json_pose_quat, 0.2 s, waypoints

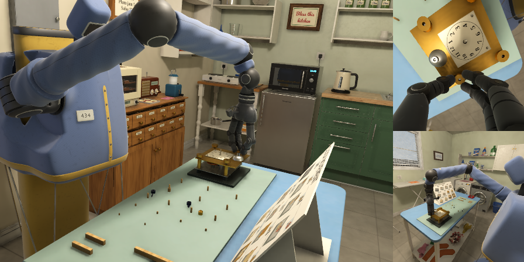R 655 273 104, 0 0 -100, -89 45 0, 12, tips 0 -18 177, 15 16 177, -15 16 178. Base. Camera 1141 -782 472, -53 81 -26, 82 57 8
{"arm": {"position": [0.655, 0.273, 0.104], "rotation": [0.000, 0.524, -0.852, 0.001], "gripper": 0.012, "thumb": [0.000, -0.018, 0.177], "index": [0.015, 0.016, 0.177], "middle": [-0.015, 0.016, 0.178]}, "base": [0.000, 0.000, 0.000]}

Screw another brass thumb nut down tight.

{"arm": {"position": [0.654, 0.272, 0.104], "rotation": [0.001, 0.335, -0.942, 0.001], "gripper": 0.000, "thumb": [0.000, -0.009, 0.174], "index": [0.015, 0.012, 0.176], "middle": [-0.015, 0.011, 0.177]}}
